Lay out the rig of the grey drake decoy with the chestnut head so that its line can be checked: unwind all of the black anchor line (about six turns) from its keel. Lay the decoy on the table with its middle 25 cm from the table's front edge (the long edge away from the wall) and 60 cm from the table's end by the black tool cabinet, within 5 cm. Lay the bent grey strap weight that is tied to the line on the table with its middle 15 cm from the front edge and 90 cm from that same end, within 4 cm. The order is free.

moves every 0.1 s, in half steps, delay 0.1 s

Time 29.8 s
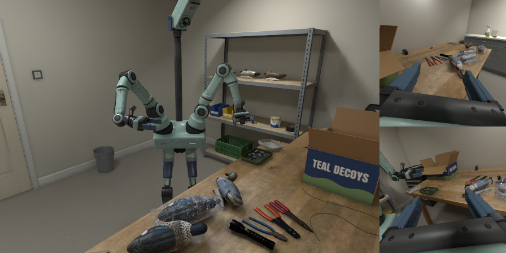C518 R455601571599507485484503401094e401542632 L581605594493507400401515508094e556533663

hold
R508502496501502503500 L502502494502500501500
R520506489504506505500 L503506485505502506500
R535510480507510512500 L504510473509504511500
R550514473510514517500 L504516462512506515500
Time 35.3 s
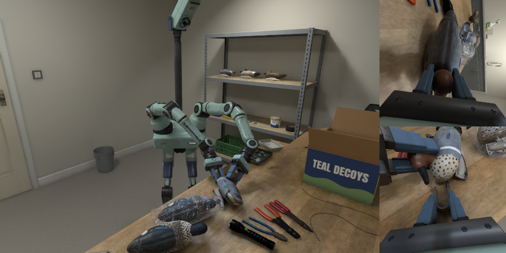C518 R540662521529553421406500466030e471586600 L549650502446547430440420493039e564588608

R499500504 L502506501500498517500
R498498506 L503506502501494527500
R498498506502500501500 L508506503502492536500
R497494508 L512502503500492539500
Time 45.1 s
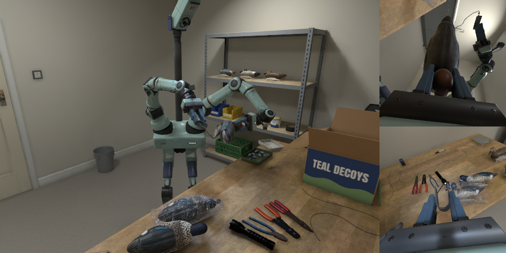C518 R513575509535556425411495455030e443552609 L563606569410518460485402491038e577555644

R491414530498502499500 L502548458509480501500
R493450522 L505526472505486503500
L503510485
hold
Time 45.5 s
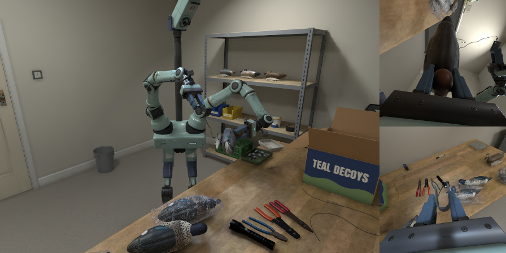C518 R511562514534555424410495456030e442548613 L563614563414520452486402484038e578558641

hold
hold
hold
hold
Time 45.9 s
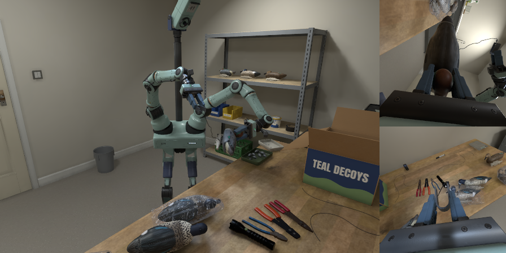C518 R511562514534555424410495456030e442547613 L563614562415520452486402483038e579558641

hold
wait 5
R491484506 L509502487498492506500e509510504
R482468512500502500500 L519506469497484508500e514518500
R474452521500504500500 L532508449494474513500
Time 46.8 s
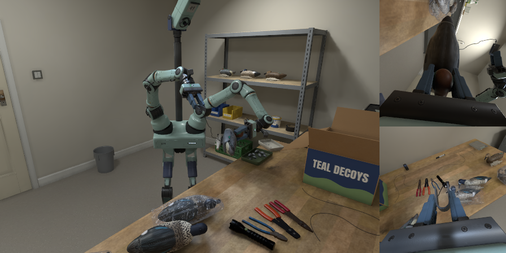C518 R511561515534555424410495456030e442547613 L564614561415519450488402483038e579559641

R471444529503504499500 L538506434492468516500
R473442537503504499500 L539506420490462518500
R479438546 L536506408492460516500
R491440557501502498500 L529504397492458516500
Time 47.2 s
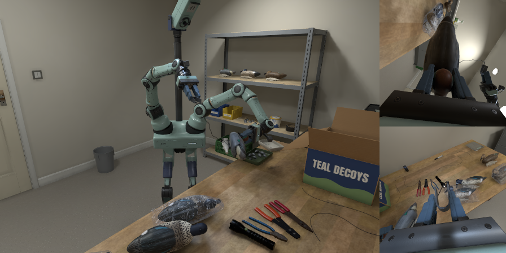C518 R506551520533556424409496458030e439544617 L570616549426510434499401486038e582564639

R502442564 L525502389491458513500
R517450572504500498500 L518500381489458512500
R530458576 L509498376488458511500
R546470582504498498500 L497494372484458509500
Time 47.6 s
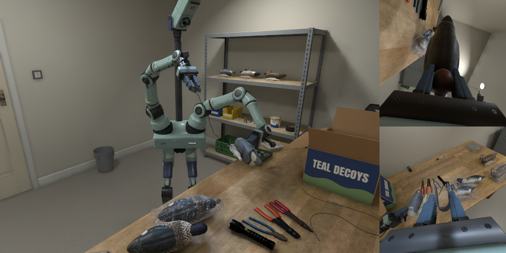C518 R507541531533556424409497458030e437539623 L575617530444501417509401492038e583570634

R560482586502496497500 L487490370484458506500
R576496588503494495500 L473486373484462502500
R584514586503494495500 L462482378484464499500
R589534582505494496500 L457476389483468496500
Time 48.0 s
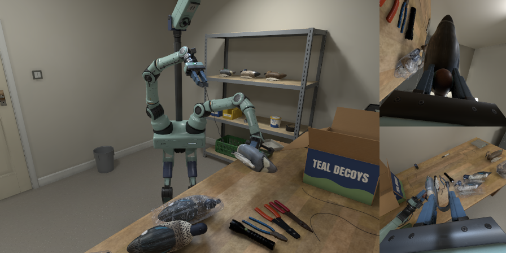C518 R517539546536557426410500456030e439536628 L572615508466492406512401504038e581578626

R584554579507496497500e524492518 L458466399485470494500
R570576572507498500500 L471450410491474496500
R550596565509500501500 L488434422494478501500
R526612554511502505500 L508418435499482504500
